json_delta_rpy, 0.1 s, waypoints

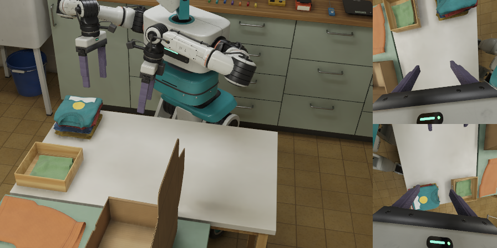R 450 -92 252, 12 15 -98, 96 25 15, 98. L 410 118 222, 19 -5 -98, -86 -49 -14, 101. Base. Camera 1449 1110 1184, -64 -49 -59, -63 78 3

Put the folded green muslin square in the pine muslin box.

{"done": true}
